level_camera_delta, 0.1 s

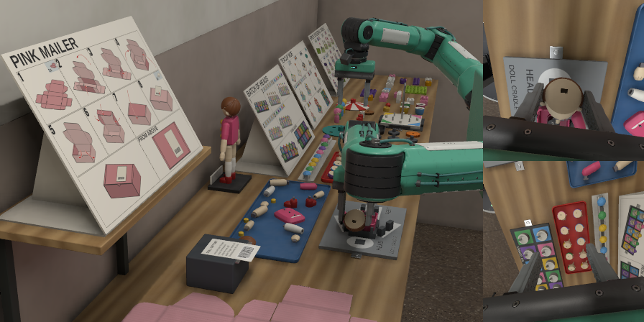R 338 519 1949, 1 100 0, -96 1 30, 64. L 286 693 1501, 0 100 -3, -91 1 42, 56. Base. Camera 773, 0 34 94, 100 -1 0

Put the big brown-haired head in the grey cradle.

R500500500 L516507503504486499490 B500500500
